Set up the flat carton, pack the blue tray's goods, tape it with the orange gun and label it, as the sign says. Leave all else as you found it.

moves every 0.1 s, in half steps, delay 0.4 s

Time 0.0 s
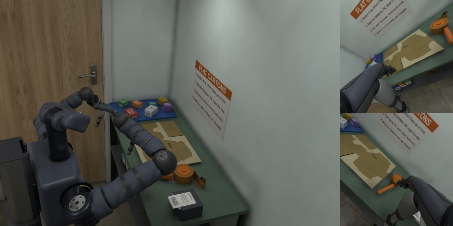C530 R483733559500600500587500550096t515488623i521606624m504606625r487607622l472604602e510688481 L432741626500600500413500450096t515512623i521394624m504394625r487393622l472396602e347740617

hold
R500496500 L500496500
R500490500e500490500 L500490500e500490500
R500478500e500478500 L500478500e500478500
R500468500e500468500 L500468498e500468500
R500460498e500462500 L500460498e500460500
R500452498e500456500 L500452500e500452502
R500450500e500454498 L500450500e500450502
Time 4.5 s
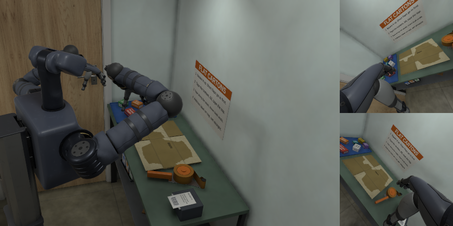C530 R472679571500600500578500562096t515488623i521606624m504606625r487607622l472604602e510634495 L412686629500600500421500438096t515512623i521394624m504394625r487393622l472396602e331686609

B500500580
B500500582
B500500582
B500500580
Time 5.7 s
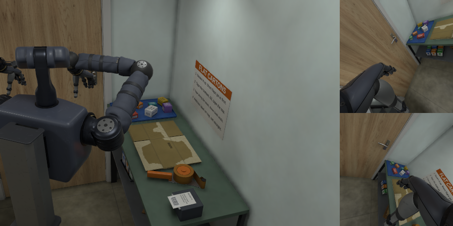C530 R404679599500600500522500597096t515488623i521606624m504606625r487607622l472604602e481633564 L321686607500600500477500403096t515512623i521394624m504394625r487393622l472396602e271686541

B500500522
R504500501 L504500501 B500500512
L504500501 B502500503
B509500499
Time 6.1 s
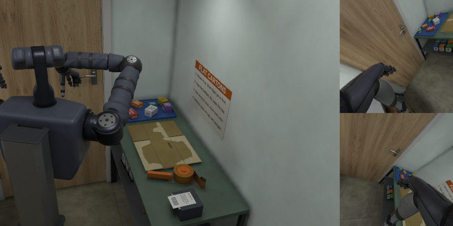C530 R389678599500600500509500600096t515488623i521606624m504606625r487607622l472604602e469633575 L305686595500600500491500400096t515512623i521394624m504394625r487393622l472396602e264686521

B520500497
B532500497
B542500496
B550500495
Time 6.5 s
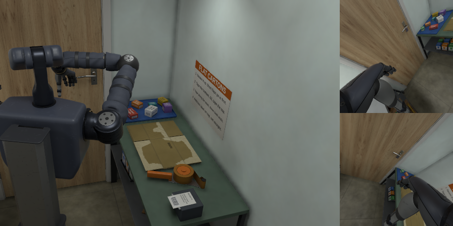C530 R386678599500600500505500600096t515488623i521606624m504606625r487607622l472604602e465634579 L302686592500600500494500400096t515512623i521394624m504394625r487393622l472396602e263686516

B557500494
B562499493
B565499493
B567500495
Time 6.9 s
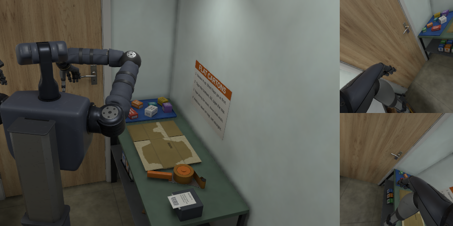C530 R387678613500600500506500600096t515488623i521606624m504606625r487607622l472604602e467634590 L304686608500600500494500400096t515512623i521394624m504394625r487393622l472396602e264686529

B566500496
B563500494
B559500494
B553500495
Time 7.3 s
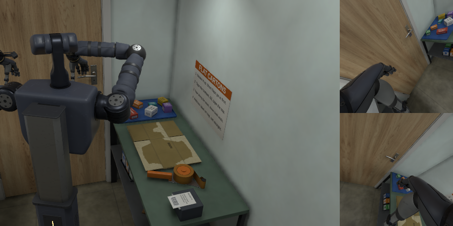C530 R392678641500600500508500600096t515488623i521606624m504606625r487607622l472604602e471634615 L308686637500600500491500400096t515512623i521394624m504394625r487393622l472396602e266685558

B544500495
B534500496
B524500497
B513500498
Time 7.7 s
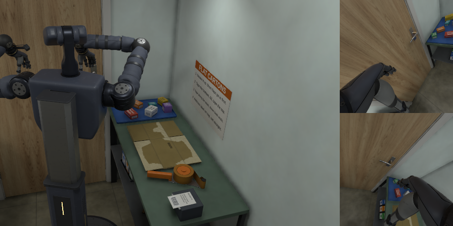C530 R396679668500600500510500600096t515488623i521606624m504606625r487607622l472604602e474634642 L312686666500600500490500400096t515512623i521394624m504394625r487393622l472396602e269685587

B504500498
B500500493
R501498494 B499500485
B500500476
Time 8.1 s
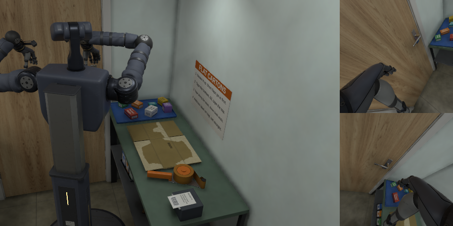C530 R398679682500600500511500599096t515488623i521606624m504606625r487607622l472604602e477634656 L315687680500600500489500401096t515512623i521394624m504394625r487393622l472396602e271685604

L505500505 B501500468
L505500505 B501500460
R504500501 B501500453
B501500446
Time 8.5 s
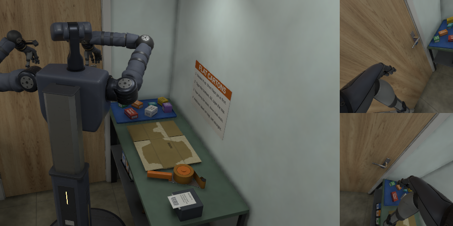C530 R401678681500600500514500599096t515488623i521606624m504606625r487607622l472604602e479634656 L318686682500600500486500401096t515512623i521394624m504394625r487393622l472396602e272685608

L502498498 B502500440
B502500434
B502500430
L502500502 B501500426
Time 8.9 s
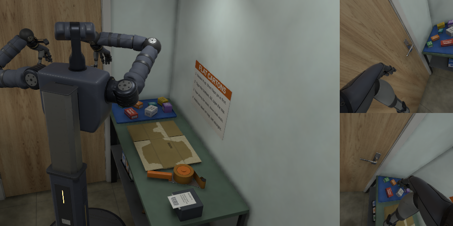C530 R416679682500600500526500596096t515488623i521606624m504606625r487607622l472604602e488634647 L333686693500600500474500404096t515512623i521394624m504394625r487393622l472396602e277685624

B501500422
R501498496 B502500419
B502500417
L502500500 B502500417
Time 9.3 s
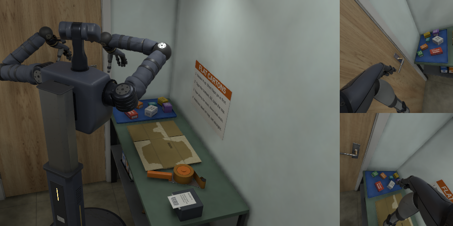C530 R438679678500600500545500589096t515488623i521606624m504606625r487607622l472604602e501634630 L359686706500600500455500411096t515512623i521394624m504394625r487393622l472396602e290685648

B502500416
B502500417
B502500419
B502500422
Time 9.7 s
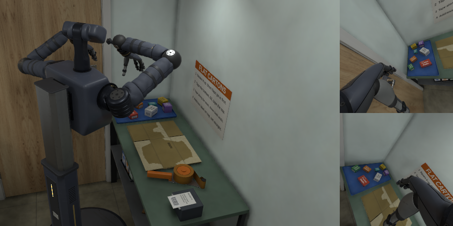C530 R463679667500600500565500576096t515488623i521606624m504606625r487607622l472604602e513634606 L394686714500600500434500424096t515512623i521394624m504394625r487393622l472396602e312685674

B502500425
B502500429
B501500434
B501500439
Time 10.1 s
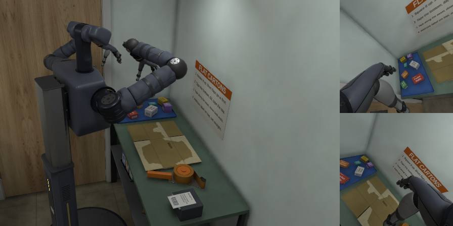C530 R485679651500600500582500557096t515488623i521606624m504606625r487607622l472604602e518634579 L429686713500600500418500443096t515512623i521394624m504394625r487393622l472396602e340684695

B501500445
R498500500 B502500452
L498500500 B501500460
B501500467
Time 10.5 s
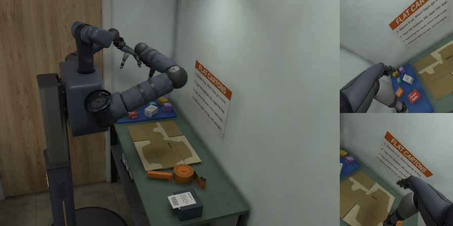C530 R500679633500600500592500539096t515488623i521606624m504606625r487607622l472604602e517634555 L458686706500600500408500461096t515512623i521394624m504394625r487393622l472396602e368684707

B501500475
L496500501 B501500483
R498500502 L496500503 B500500492
hold
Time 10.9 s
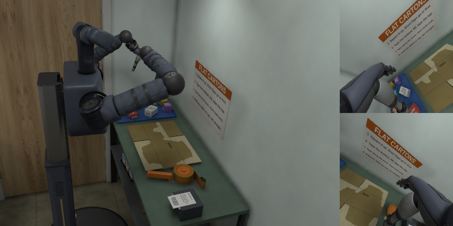C530 R508679620500600500597500526096t515488623i521606624m504606625r487607622l472604602e514634539 L476686697500600500403500474096t515512623i521394624m504394625r487393622l472396602e389685711

hold
R498498500
hold
hold
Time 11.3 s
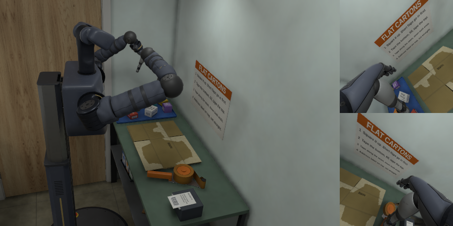C530 R510679616500600500598500522096t515488623i521606624m504606625r487607622l472604602e512634533 L481686694500600500402500478096t515512623i521394624m504394625r487393622l472396602e397685712

hold
hold
hold
hold
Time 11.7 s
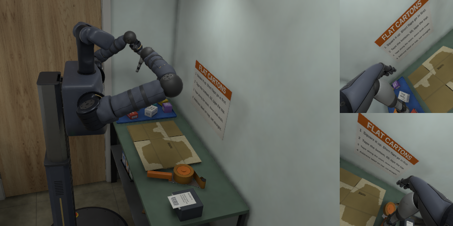C530 R509679616500600500598500522096t515488623i521606624m504606625r487607622l472604602e512634534 L481686695500600500402500478096t515512623i521394624m504394625r487393622l472396602e397685712

R496502503503500504500
R489506506508502511500
R482510512514506518500e505510495
R474512515519508523500e506512491
R467514521522508530500e508520490
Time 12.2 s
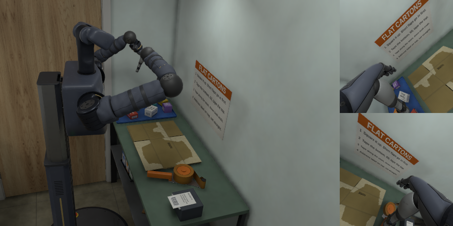C530 R509679616500600500598500522096t515488623i521606624m504606625r487607622l472604602e512634534 L481686695500600500402500478096t515512623i521394624m504394625r487393622l472396602e396685712

R460512524526512538500e512526488
R452508528530516547500e512530488
R447502531533520555500e513534483
R443492531535524563500e513540483
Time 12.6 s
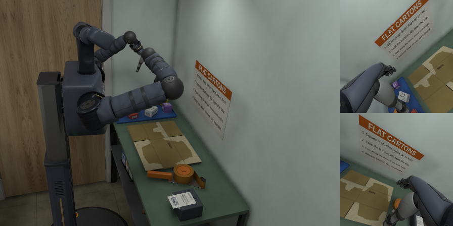C530 R504681620486598512598512518096t515488623i521606624m504606625r487607622l472604602e513636533 L481686695500600500402500478096t515512623i521394624m504394625r487393622l472396602e396685712

R441480532534528571500e514544479
R441468532534534581500e512548479
R447452531532538590500e511552475
R458438526529540598500e510556476
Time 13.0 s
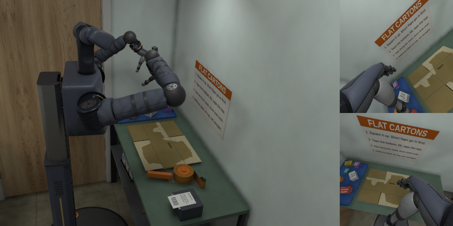C530 R493681627455582537589543512096t515488623i521606624m504606625r487607622l472604602e515642530 L481686695500600500402500478096t515512623i521394624m504394625r487393622l472396602e397685712

R473424519525542607500e508562470
R488416512521542616500e506564466
R507412507514540624500e504566469
R524414499509536631500e500566467
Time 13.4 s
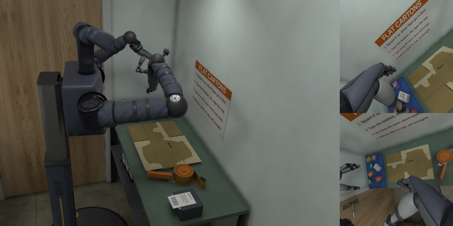C530 R479671635433532567550586509096t515488623i521606624m504606625r487607622l472604602e518652526 L481686695500600500402500478096t515512623i521394624m504394625r487393622l472396602e397685712

R539422492504530638500
R552434486499524641500
R560450482496516645500
R565470479494508648500
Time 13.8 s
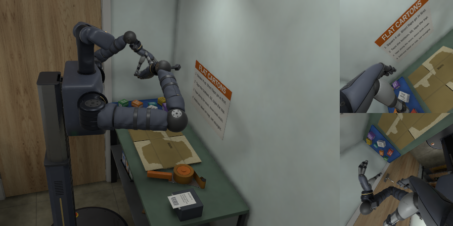C530 R479651638458470586470594517096t515488623i521606624m504606625r487607622l472604602e519665520 L481686695500600500402500478096t515512623i521394624m504394625r487393622l472396602e397685712

R571490476495502650500
R575506475495500650500
R577526475495496650500
R576542473498494649500e473564479
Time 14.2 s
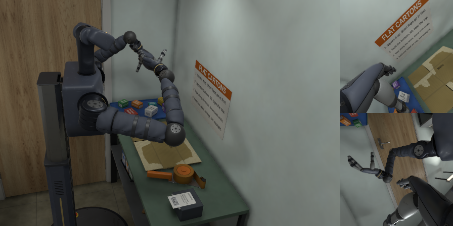C530 R493637636516458590406521527096t515488623i521606624m504606625r487607622l472604602e518678514 L481686695500600500402500478096t515512623i521394624m504394625r487393622l472396602e397685712

R572558472502494646500e471560477
R564572471504498644500e470558479
R555588471505500642500e470554479
R543596471506502637500e469548477
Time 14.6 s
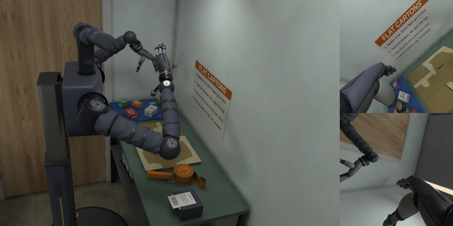C530 R510642630541500591439425527096t515488623i521606624m504606625r487607622l472604602e514691509 L481686695500600500402500478096t515512623i521394624m504394625r487393622l472396602e397685712

R533604469507506631500e467544478
R520608468506510623500e468540480
R510610467505514617500e468538480
R497608466501516612500e470532481
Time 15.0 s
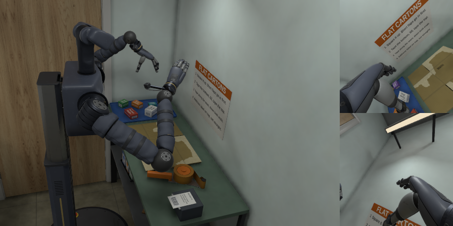C530 R523660624519532593537410524096t515488623i521606624m504606625r487607622l472604602e508703504 L481686695500600500402500478096t515512623i521394624m504394625r487393622l472396602e397685712

R487604464500518602500e470528481
R479600463496520595500e472526481
R470594463494520587500e472522483
R466584464493520577500e475518485
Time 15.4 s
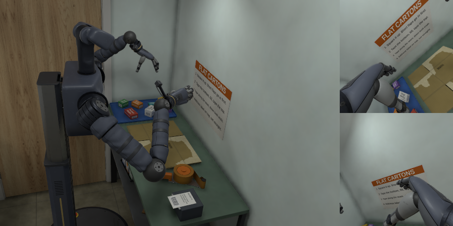C530 R526683617494534594596475515096t515488623i521606624m504606625r487607622l472604602e501713499 L481686695500600500402500478096t515512623i521394624m504394625r487393622l472396602e397685712

R464574464489520567500e477516486
R463566465487518560500e480514490
R463558468488516551500e482512489
R466548472490514543500e484510491
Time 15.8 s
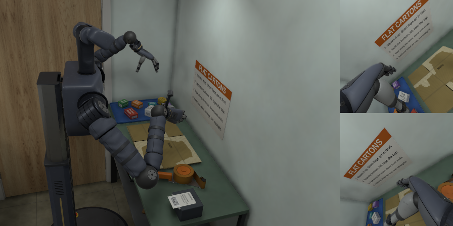C530 R520705609486529595590543500096t515488623i521606624m504606625r487607622l472604602e494719495 L481686695500600500402500478096t515512623i521394624m504394625r487393622l472396602e397685712

R469538476490512534500e488508492
R475528478491510528500
R483520485494508520500
R488512490494504513500
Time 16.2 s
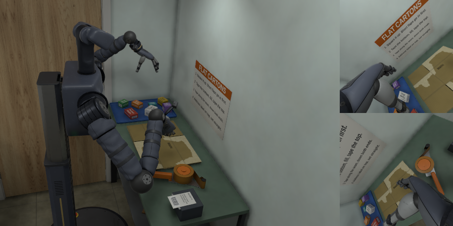C530 R512718602486531594563576484096t515488623i521606624m504606625r487607622l472604602e489722492 L481686695500600500402500478096t515512623i521394624m504394625r487393622l472396602e397685712

R493506495
hold
R500500500500500500500
hold
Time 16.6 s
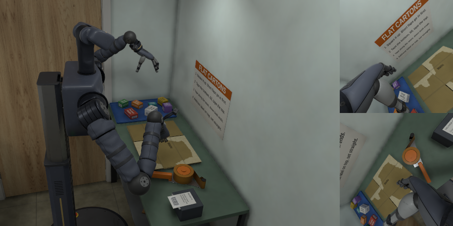C530 R507724598487533593547585476096t515488623i521606624m504606625r487607622l472604602e487724490 L481686695500600500402500478096t515512623i521394624m504394625r487393622l472396602e397685712

hold
Rt505503501i500503499
Rt534524502i501513494m500508499r500503499
Rt557554489i503522488m500522495r499512496l498504497
Rt554581469i505532477m500536486r497525488l494507495
Rt517589453i505526479m500532483r496528483l491513489
Rt486568460i503516485m501520486l490516486
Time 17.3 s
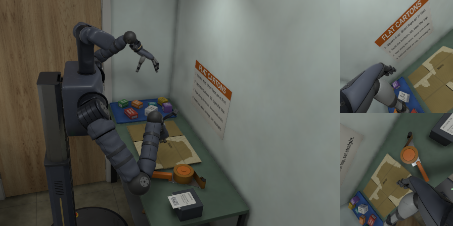C530 R507725597487534593545586475096t516488623i521606624m504606625r487607622l472604602e487724490 L481686695500600500402500478096t515512623i521394624m504394625r487393622l472396602e397685712

Ri501505494m501510491r498510492l493511489
R500500500t490512492i500503496m500506494r499508492l496506493
Rt493505498m500504496r499507493l499503496
R502504500t495502500m500503497l499505494 L491520504494496499500
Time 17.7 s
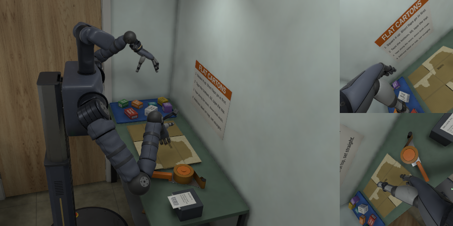C530 R507725597487534593545586475058t580565598i525636605m504640614r485630611l467609599e487724490 L481686695500600500402500478096t515512623i521394624m504394625r487393622l472396602e397685712

R504512501t495502500 L476558511483486495500
R504518501t498501500m500502499l499504495 L467588517474480493500
R505518503 L465598517472478493500
R504518501 L465598517473478495500
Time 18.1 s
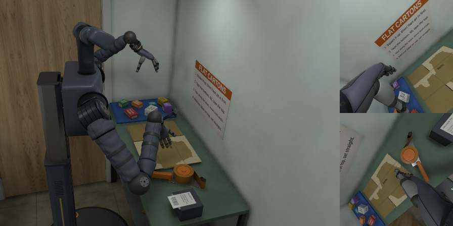C530 R507725597487534593545586475028t560602575i526639602m504651604r483643599l461618591e487724490 L481686695500600500402500478096t515512623i521394624m504394625r487393622l472396602e397685712

R506518501t501500500 L468596514473480495500e455586415
R506518501 L474596513473478495500e457570415
R506518501t501500500 L478596514473478495500
R504518501 L485594515473478497500
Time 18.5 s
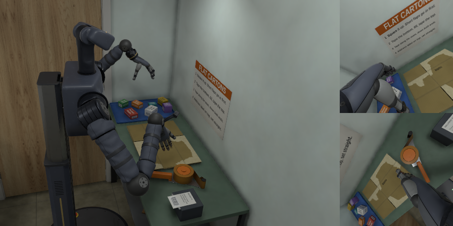C530 R508728598487534593545586475028t556604575i526640602m504654602r482645597l461621588e485724490 L475702697506599484406500466096t515512623i521394624m504394625r487393622l472396602e392710700

R506518501 L490588512473478499500
R507518503t499501500 L502580510474476501500
R506518501 L514568508474476503500
R506518501 L524552506473478505500
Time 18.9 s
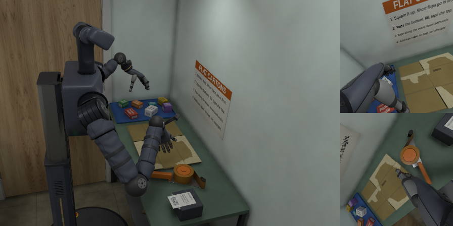C530 R509732598487534593545586475028t557603575i526640602m504654602r482645597l461621588e484725489 L470723699514593465412495452096t515512623i521394624m504394625r487393622l472396602e383726682

R506520501t501500500 L529536504473478507500
R507520503t500500499 L531520502473478507500
R505518503t499500500 L529510501473480509500
R504516501t499500500 L527504503471480510500
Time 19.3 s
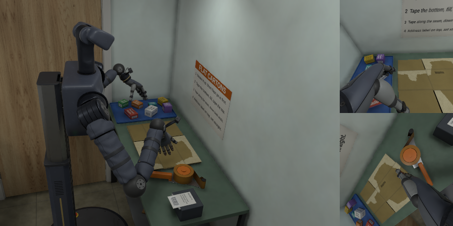C530 R510736598487534593545586475028t556604574i526640602m504654602r482645597l461621588e482726489 L470740701521584450422483440096t515512623i521394624m504394625r487393622l472396602e382733671

R504518501 L523500504471482510500
R507518503 L519498502471482508500
R507518503 L513498502469484508500
R505518503t501500500 L509500502469484508500
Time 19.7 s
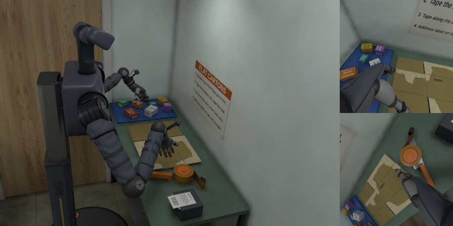C530 R512740599487534593545586475028t557603574i526640602m504654602r482645597l461621588e481727489 L476745701525573437434466434096t515512623i521394624m504394625r487393622l472396602e388735672

R504518501t500501500 L505500503469484508500
R505518503 L503502504469484508500
R505518503 L501502504469484508500
R505518503 L499504504469486506500e498494509
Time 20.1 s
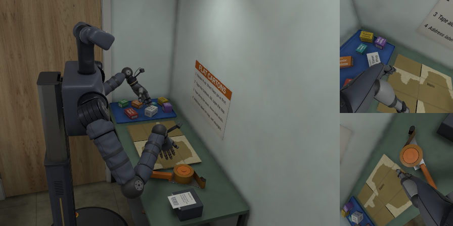C530 R513744599487534593545586475028t556604574i526640602m504654602r482645597l461621588e480728489 L481745701530559425445446436096t515512623i521394624m504394625r487393622l472396602e395735675

R507518503 L496506503469486506500e490490510
R504518501 L493506503469486506500
R506518501 L493508503469486506500e498500500
R506518501 L493508503469486506500e489494506
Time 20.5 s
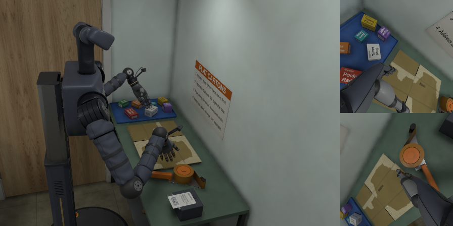C530 R514748600487534593545586475028t555604574i526640602m504654602r482645597l461621588e479729490 L482744702537542417457429444096t515512623i521394624m504394625r487393622l472396602e398736676

R508518500 L491508504467486507500e485494507
R504514501 L493508503474488505500
hold
hold
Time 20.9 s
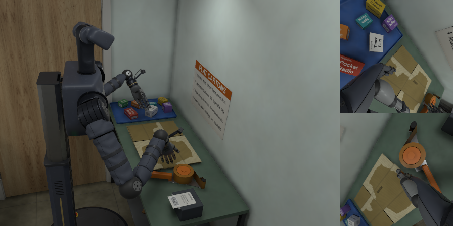C530 R515752601487534593545586475028t555604574i526640602m504654602r482645597l461621588e478730490 L481745703544523414465416459096t515512623i521394624m504394625r487393622l472396602e397735677

L500498500500500500500
hold
Lt505497501i500497499m500499500
Lt534476501i501487494m500492499r500497499
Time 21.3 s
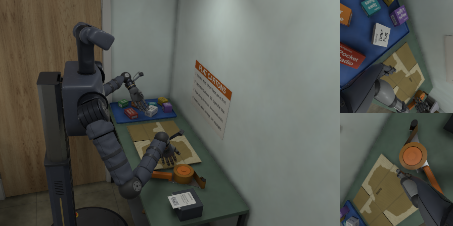C530 R516754601487534593545586475028t555604574i526640601m504654602r482645597l461621588e478731491 L480746703551510414471409472096t515512623i521394624m504394625r487393622l472396602e395734678

Lt557446489i503478488m500478495r499488496l498496497
Lt554420469i505468477m500465486r497475488l494493495
Lt517411453i505474479m500468483r496472484l491487489
Lt486432460i503484485m500479486r497480486l490484486
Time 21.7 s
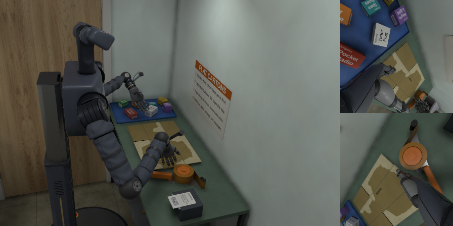C530 R516754601487534593545586475028t555604574i526640601m504654602r482645597l461621588e478731491 L480746703551510414471409472096t518510624i521393624m504393625r487393622l472396602e395734678

Li501494494m500489491r498489491l493488489
Lt489487491i500497496m501494494r499493493
Lt493495498i500497496m501495495r499494493l499497497
R500510500 L501522494i500497496l500500499
